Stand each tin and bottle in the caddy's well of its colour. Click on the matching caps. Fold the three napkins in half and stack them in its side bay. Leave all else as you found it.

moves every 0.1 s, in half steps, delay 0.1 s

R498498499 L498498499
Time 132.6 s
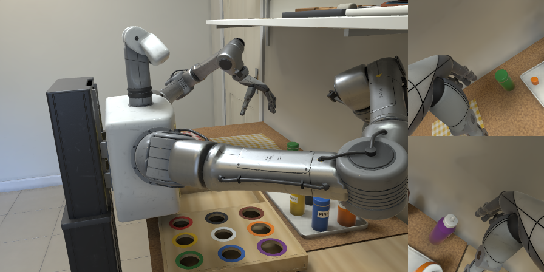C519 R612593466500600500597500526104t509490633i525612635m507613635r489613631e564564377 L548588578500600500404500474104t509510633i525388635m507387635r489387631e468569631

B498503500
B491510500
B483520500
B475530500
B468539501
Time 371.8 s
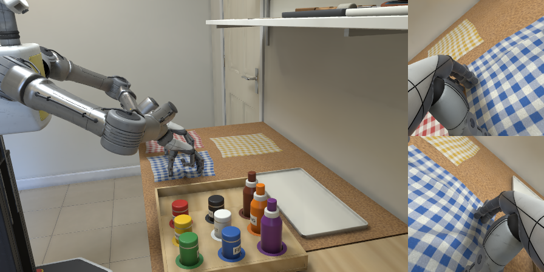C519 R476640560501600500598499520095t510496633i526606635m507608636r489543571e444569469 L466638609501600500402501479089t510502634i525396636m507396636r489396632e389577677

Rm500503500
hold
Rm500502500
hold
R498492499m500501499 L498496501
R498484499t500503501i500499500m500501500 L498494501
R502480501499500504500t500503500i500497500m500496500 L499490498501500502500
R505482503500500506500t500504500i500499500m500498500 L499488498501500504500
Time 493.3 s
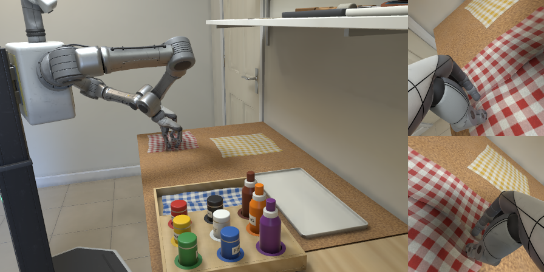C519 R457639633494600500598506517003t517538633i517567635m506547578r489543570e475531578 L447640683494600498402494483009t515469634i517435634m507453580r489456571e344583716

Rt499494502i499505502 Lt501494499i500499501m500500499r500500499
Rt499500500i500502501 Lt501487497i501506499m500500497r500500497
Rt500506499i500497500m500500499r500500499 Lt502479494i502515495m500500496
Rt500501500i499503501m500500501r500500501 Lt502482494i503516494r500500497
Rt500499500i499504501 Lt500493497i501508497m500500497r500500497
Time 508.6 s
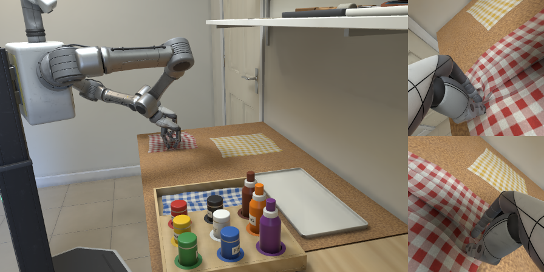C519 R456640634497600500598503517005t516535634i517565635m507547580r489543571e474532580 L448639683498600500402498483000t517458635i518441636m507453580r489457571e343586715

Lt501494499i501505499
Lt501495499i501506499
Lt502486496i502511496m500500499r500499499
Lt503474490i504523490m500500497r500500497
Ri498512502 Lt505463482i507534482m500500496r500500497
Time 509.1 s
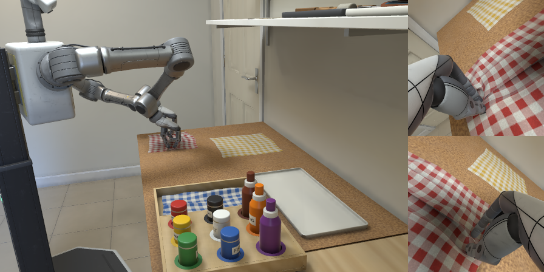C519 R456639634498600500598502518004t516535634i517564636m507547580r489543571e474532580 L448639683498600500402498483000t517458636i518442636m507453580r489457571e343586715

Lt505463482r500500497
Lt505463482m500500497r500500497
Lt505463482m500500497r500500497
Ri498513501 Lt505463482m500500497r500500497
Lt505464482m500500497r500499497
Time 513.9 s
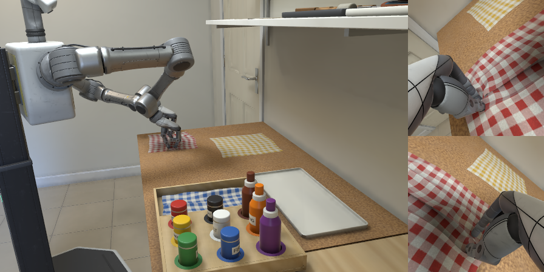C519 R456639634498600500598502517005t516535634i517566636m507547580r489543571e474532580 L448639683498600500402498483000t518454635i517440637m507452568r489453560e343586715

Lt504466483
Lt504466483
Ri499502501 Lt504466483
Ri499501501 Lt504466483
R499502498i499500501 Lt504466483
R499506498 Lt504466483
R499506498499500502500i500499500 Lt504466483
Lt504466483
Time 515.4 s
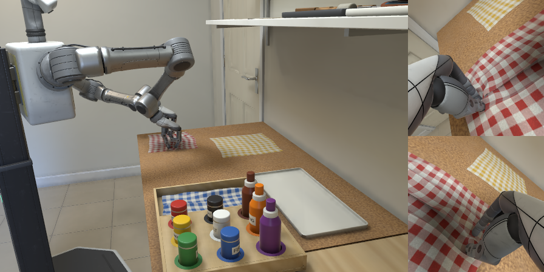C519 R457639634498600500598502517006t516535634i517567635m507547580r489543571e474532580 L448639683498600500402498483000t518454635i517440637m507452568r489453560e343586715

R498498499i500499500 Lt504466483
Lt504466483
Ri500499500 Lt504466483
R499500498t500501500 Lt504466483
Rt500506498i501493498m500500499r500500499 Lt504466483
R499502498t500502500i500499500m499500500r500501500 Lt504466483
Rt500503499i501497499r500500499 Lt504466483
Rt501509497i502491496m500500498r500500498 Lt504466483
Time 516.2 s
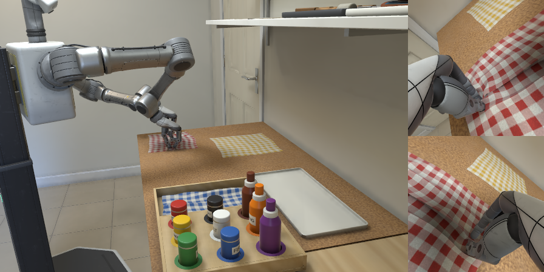C519 R457640634498600500598503517000t517538633i517561634m507547580r489544571e474532580 L448639683498600500402498483000t518454635i517440637m507452568r489453560e343586715

Rt502520493i504481492m500500496r500500497 Lt504466483
R498498499t502523491i504479490r500500497 Lt504466483
R498498499t502522490i503479489m500500497r500500497 Lt504466483
R499500498t501518492i501482491m500500497r500500497 Lt504466483
Rt501517493i503485493m500500497r500500497 Lt504466483
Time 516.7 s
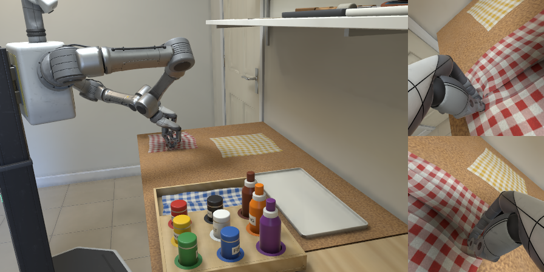C519 R457640634498600500598503517000t518545632i519554632m506547576r489544567e474532580 L448639683498600500402498483000t518454635i517440637m507452568r489453560e343586715

R499500498t501514494i502487494m500500497r500501497 Lt504466483
Rt500512496i501489496m500500497r500501497 Lt504466483
R498500499t500509497i501492497m500500497r500501497 Lt504466483
Rt500506498i501494498m500500497 Lt504466483
Rt500504499i501496499m500500497r500501498 Lt504466483
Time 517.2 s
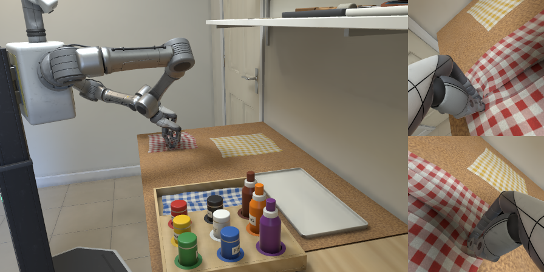C519 R457640634498600500598503517000t518544633i518555633m507547571r489545562e474532580 L448639683498600500402498483000t518454635i517440637m507452568r489453560e343586715

R499500498t499502500i500499500m500501498 Lt504466483
Rt499500500i500501500r500501500 Lt504466483
Rt500502500i500499500m500500502r500500502 Lt504466483
Rt501512496i502489496m500499503r500499503 Lt504466483
Rt502522491i504479490 Lt504466483
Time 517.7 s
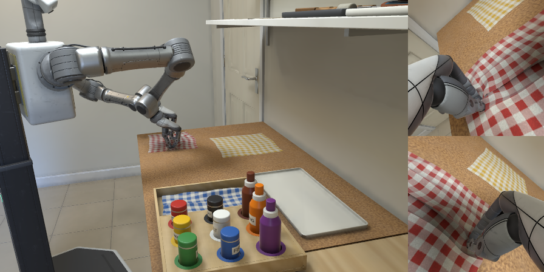C519 R457640634498600500598503517000t517543633i518556634m507548570r489546562e474532580 L448639683498600500402498483000t518454635i517440637m507452568r489453560e343586715

Rt503527487i505475486m500500499r500500499 Lt504466483
Rt503527487i505475486m500501498r500501498 Lt504466483
Rt503527487m500501498 Lt504466483
Rt503527487m500501498r500501499 Lt504466483
Rt503527487i505474486 Lt504466483
Rt503527487 Lt504466483
Rt503527487r500500499 Lt504466483
R498496499t503528487 Lt504466483
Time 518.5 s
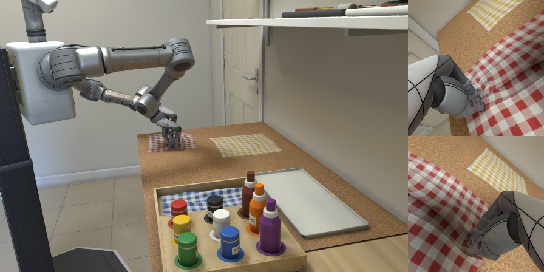C519 R457640634498600500598502517000t518544633i519554634m507549568r489546561e474532580 L448639683498600500402498483000t518454635i517440637m507452568r489453560e343586715

R498494499t503528487 L500496500t504466483
R499490498t503528486i505473485 L500492500t504466483
R499486498t503528486 L499488498t504466483
R499486498t503528487 L497488497t504466483
Rt503528487 Lt504466483
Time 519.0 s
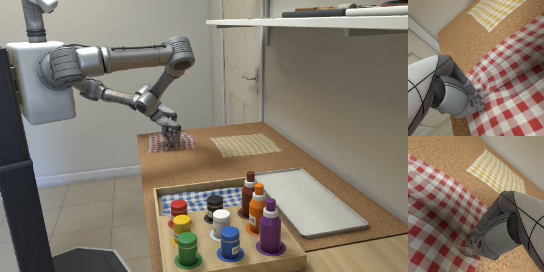C519 R457638634497600500598503517000t518545633i519554634m507549568r489546560e474531580 L448638683498600500401498483000t518454635i517440637m507452568r489453560e343585715

Rt503528487 L498498501t504467483
Rt503528486 Lt504467483
Rt503528486 Lt504467483
Rt504522490i504478489m500501498r499501498 L499500496t504467483
Rt503513494i503486494m500501497 Lt504467483
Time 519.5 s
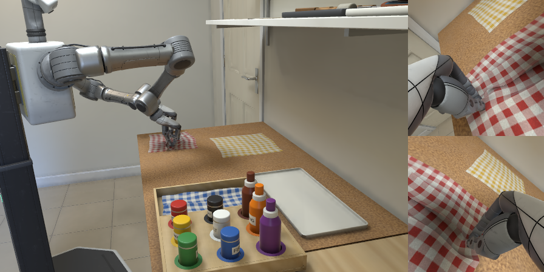C519 R457637634497600499598503517000t518545633i519554634m507549568r489546560e474530579 L448638683498600500402498483000t518453634i517440637m507452568r489453560e343585715

Rt501504497i501495498r500501498 Lt504467483
Rt500498499i498501500m500500499r500501500 Lt504467483
Rm500499503r500499503 Lt504467483
Rm500498505r500498504 Lt504467483
Rt499493501i499505501m500498512r501496510 Lt504467483
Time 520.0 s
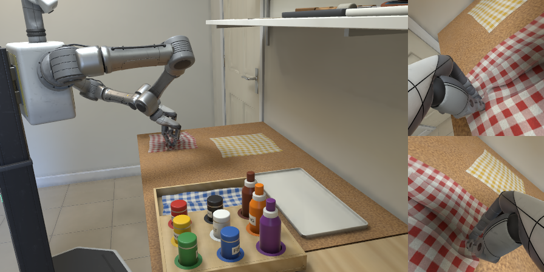C519 R457637634497600500598503517000t517542633i519556635m507549567r489547560e474530579 L448638683498600500402498483000t518453634i517440637m507452568r489453560e343585715

Rt500497501i500501501m500498512r501497511 Lt504467483
Rt499497501i499503501m500500506r500499506 Lt504467483
R500496500t500500501i499504501m500500504r500500503 Lt504467483
R503494503i499505500 Lt504467483
R503494503t500498501i500505500 Lt504467483
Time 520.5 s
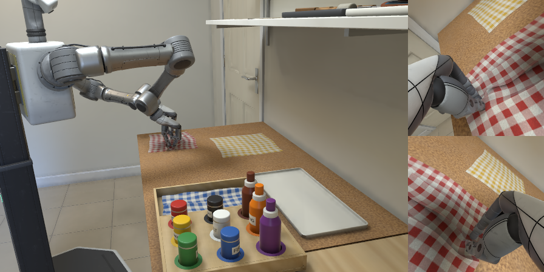C519 R457637634497600500598503517000t516538634i517561636m507547579r489543570e474530579 L448638683498600500402498483000t518453634i517440637m507452568r489453560e343585715

R502496501501500498500t500501500i500501499 Lt504467483
R502498499t499497500i499503500 Lt504467483
R501498498t500500499i499501500 Lt504467483
R501498498t499496500i499504500 Lt504467483
R501498498499500498500t500499500i500501500 Lt504467483
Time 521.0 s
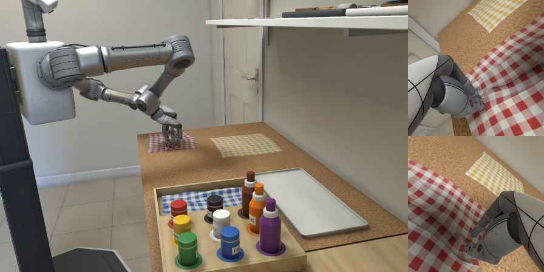C519 R458637635499600500598501517004t516536634i517565636m507547581r490543571e474530580 L448638683498600500402498483000t518453634i517440637m507452568r489453560e343585715

Rt499496500i499504500 Lt504467483
R499496498t500499500i500502500 Lt504467483
R501496498t499497500i499505500 Lt504467483
Rt500499500i500502500 Lt504467483
R502498499501500498500t499496500i499504500 Lt504467483
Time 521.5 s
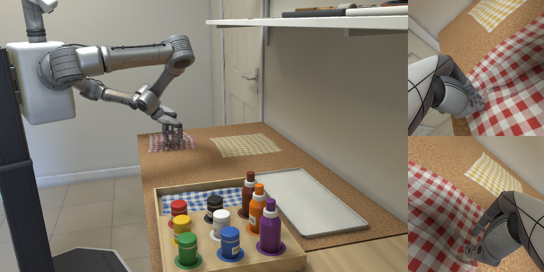C519 R458636635499600500598501517009t516532634i516569636m507547581r490543571e474529580 L448638683498600500402498483000t518453634i517440637m507452568r489453560e343585715

Rt500499500i500501500 Lt504467483
R501500498t500497500i500504500 Lt504467483
R501500498t500499500i500501500 Lt504467483
Rt500496500i500504500 Lt504467483
R499498498499500498500t500499500i500501500 Lt504467483
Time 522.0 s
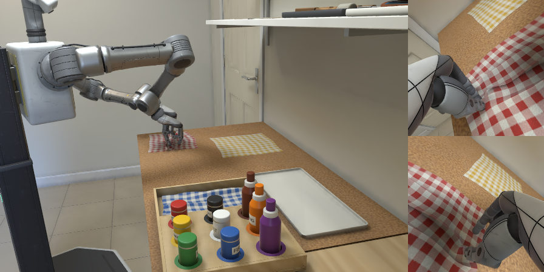C519 R459636635500600500598500517014t515529634i516572636m507547581r490543571e474529580 L448638683498600500402498483000t518453634i517440637m507452568r489453560e343585715

R501498498t499496500i499504500 Lt504467483
R502500499t500499500i500501500 Lt504467483
Rt500496500i500504500 Lt504467483
R501500498501500498500t500499500i500501500 Lt504467483
Rt499497500i499504500 Lt504467483
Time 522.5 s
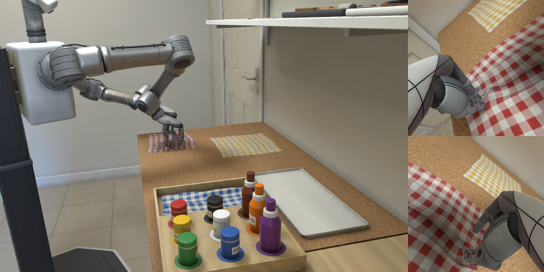C519 R460637635501600500598499517020t514525634i517576636m507547581r490543571e474530580 L448638683498600500402498483000t518453634i517440637m507452568r489453560e343585715

R499500498t499494500i499506500 Lt504467483
Rt499491500i500510500 Lt504467483
Rt498490500i500511500 Lt504467483
Rt498490500i500510500 Lt504467483
R499498498i500505500 Lt504467483
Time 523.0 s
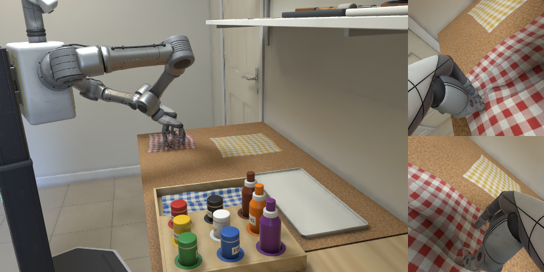C519 R460637635502600500598498517036t513515634i516588636m507547581r490543571e474530580 L448638683498600500402498483000t518453634i517440637m507452568r489453560e343585715

Lt504467483
Lt504467483
Lt504467483
R498500499501500498500 Lt504467483
R495504497501500496500 Lt504467483
R495508497501500496500 Lt504467483
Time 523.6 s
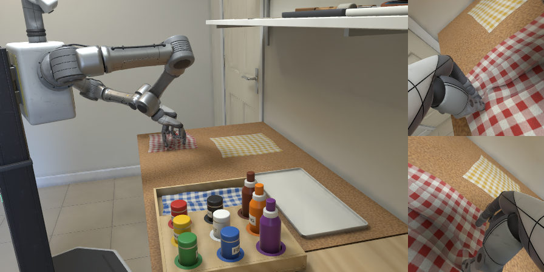C519 R460637635503600501598497517043t512510634i516591636m507547581r490543571e474530580 L448638683498600500402498483000t518453634i517440637m507452568r489453560e343585715

R497508497501500496500 Lt504467483
R499506498 Lt504467483
R499506498 Lt504467483
Lt504467483
Lt504467483
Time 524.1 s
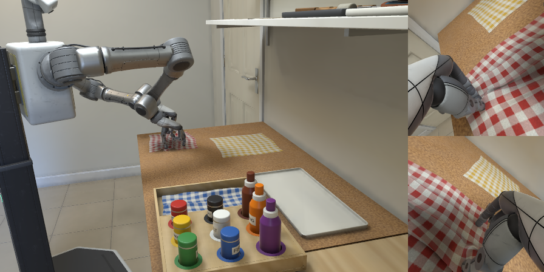C519 R460639635506600501598494517043t512510634i516591636m507547581r490543571e473532582 L448638683498600500402498483000t518453634i517440637m507452568r489453560e343585715

Rt500501500 Lt504467483
Lt504467483
Lt504467483
Rt500499500 Lt504467483
Rt500503500i500496500m500500499 Lt504467483
Rt500508500i501492500m500500497r500501498 Lt504467483
R501502498t500512499i501488499m500500496r500500497 Lt504467483
R504500499t501511499i501492499r500500497 Lt504467483
R506500500t500508499m500500497r500500497 Lt504467483
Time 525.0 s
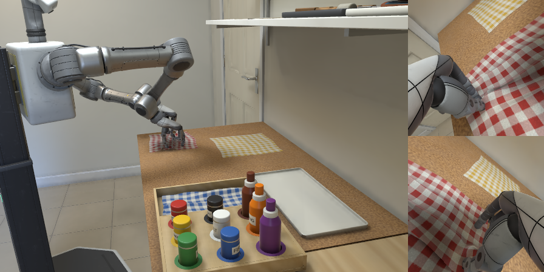C519 R460639635505600501598495517035t513514634i517583635m507547578r490544569e473532582 L448638683498600500402498483000t518453634i517440637m507452568r489453560e343585715

R508500500t500503500i500499500m500500497r500500497 Lt504467483
R510500499t499494501i499507501m500500504r500500504 Lt504467483
R513500500t498490501i499510501 Lt504467483
R513500500t498487500i499511500 Lt504467483
R512502499t498489500 Lt504467483
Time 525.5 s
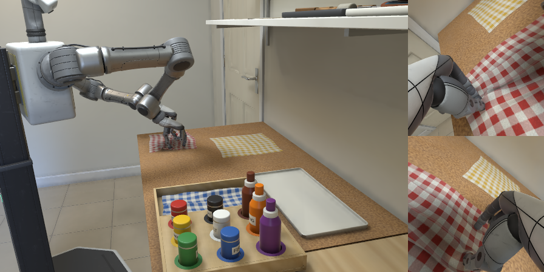C519 R462639635505600501598494517034t513516634i516586636m507547579r490543570e474532581 L448637683498600500402498483000t518453634i517440637m507452568r489453560e343585715

R510502497t498491500 Lt504467483
R510500497t499493500 Lt504467483
R507502496 Lt504467483
R503502497 Lt504467483
Rt500499500 Lt504467483
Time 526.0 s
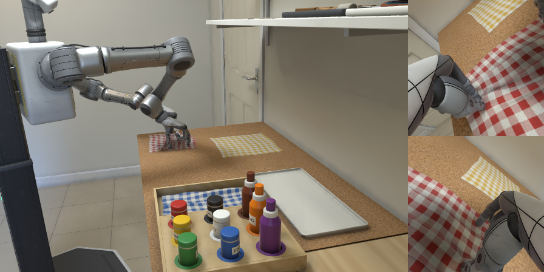C519 R465639636505600501598495517048t511505634i516592635m507547580r490544571e474531580 L448638683498600500402498483000t518453634i517440637m507452568r489453560e343585715

Rt500501500 Lt504467483
Rt500502500 Lt504467483
R499498498500500500500t500501500i500499500 Lt504467483
R499492498t500504500 Lt504467483
R499486496501500498500t500504500i500497500 Lt504467483
R497480497t500504500 Lt504467483
R493476498t500504500i500496500 Lt504467483
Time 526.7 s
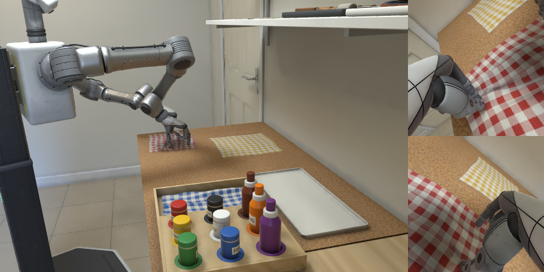C519 R465638636506600501598494517044t512509634i516590635m507547580r490544571e474530580 L448638683498600500402498483000t518453634i517440637m507452568r489453560e343585715

R489478497 Lt504467483
R484484494499500502500t501505500i500495500 Lt504467483
R477490492498500507500t500502500 Lt504467483
R471494492498500509500t500504500i500495500 Lt504467483
R464498492498500509500t501506500i500495500 Lt504467483
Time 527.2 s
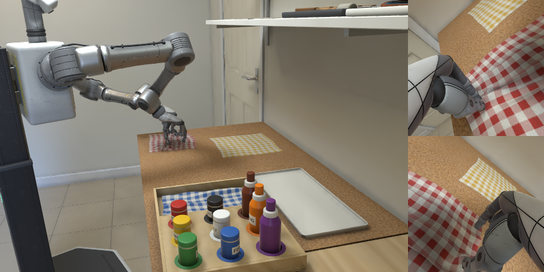C519 R461634635503600500599497517036t513514634i516584635m507547580r490544571e474527579 L448638683498600500402498483000t518453634i517440637m507452568r489453560e343585715

R459498489498500509500t501509500i500495500 Lt504467483
R457498490498498509500t501509500i500495500 Lt504467483
R459500489498500509500t501509500i500495500 Lt504467483
R464502490498500509500t501507500i500495500 Lt504467483
R471504492498500507500t500503500i500495500 Lt504467483
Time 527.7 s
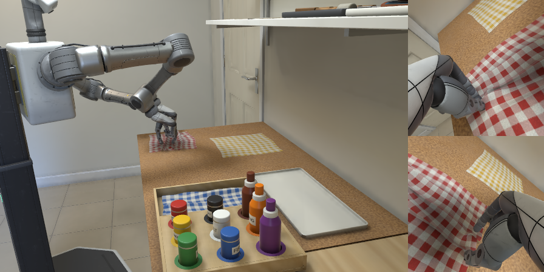C519 R450634632495600499598505517020t514526634i516577635m507547580r490544571e474528580 L448638683498600500402498483000t518453634i517440637m507452568r489453560e343585715

R477508494499500504500t501503500i500495500 Lt504467483
R484512496t500504499i500495499 Lt504467483
R491514497t500499500i500499500 Lt504467483
R497514497t500501500i500499500 Lt504467483
R499512496t500503500i500497500 Lt504467483
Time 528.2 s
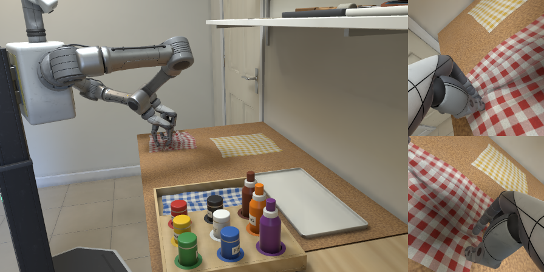C519 R446637632492600499598508517014t515529634i516571635m507547580r490544571e473531582 L448638683498600500402498483000t518453634i517440637m507452568r489453560e343585715

R499510498t500499500i500501500 Lt504467483
R499510498t500501500i500499500 Lt504467483
R499508498t500506499i500494499m500500499r500500499 Lt504467483
Rt500499500i500501500m499500500 Lt504467483
Rt499500500i500499500m500500501r499500500 Lt504467483
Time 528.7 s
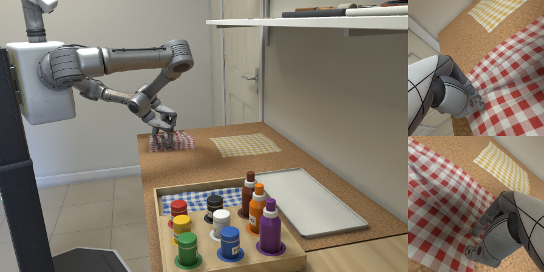C519 R446639632493600499598508517008t516533634i517568635m507547579r490544571e473533582 L448638683498600500402498483000t518453634i517440637m507452568r489453560e343585715

R498500499i500502501m500500501r500500501 Lt504467483
Ri499502501 Lt504467483
Lt504467483
Ri499503500 Lt504467483
R499502498 Lt504467483
Lt504467483
Ri499503501 Lt504467483
R504502499 Lt504467483
R506502500i499504501 Lt504467483
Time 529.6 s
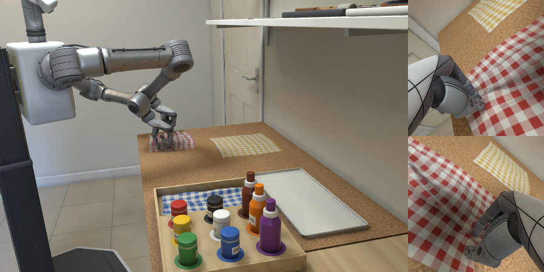C519 R446639632493600499598507517010t515531634i516568635m507547580r490544572e473534582 L448638683498600500402498483000t518453634i517440637m507452568r489453560e343585715

R510502499 Lt504467483
R513502500i499507502 Lt504467483
R515502500 Lt504467483
R515504500i499509502 Lt504467483
R515504500 Lt504467483
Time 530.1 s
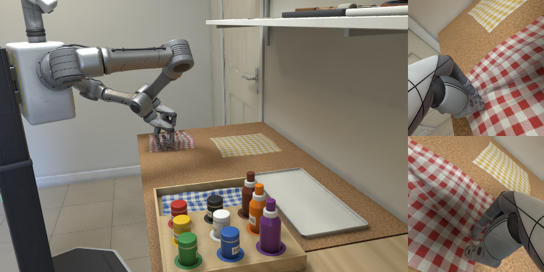C519 R448639632493600499598508517009t515531634i517565635m507547580r490544572e474533581 L448637683498600500402498483000t518453634i517440637m507452568r489453560e343585715

R515502502i498512502 Lt504467483
R515502500i498513502 Lt504467483
R512504499i498513502 Lt504467483
Ri498513502 Lt504467483
Ri498514503 Lt504467483
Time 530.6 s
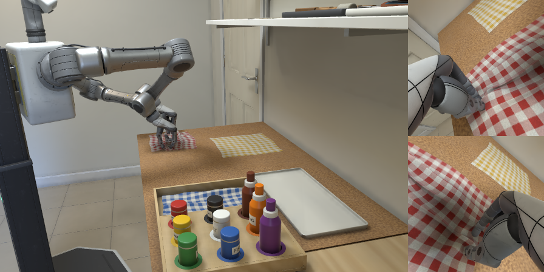C519 R451640633493600499598508517009t515531634i517566634m507547581r490544572e474533580 L448638683498600500402498483000t518453634i517440637m507452568r489453560e343585715

Ri497515503 Lt504467483
Lt504467483
Ri497516502 Lt504467483
Lt504467483
R503504497t500499500i498518502 Lt504467483
R497500497499500502500t500498500i498520502 Lt504467483
R491494497 L499498498t504467483
R491490497t499496500i498520500 Lt504467483
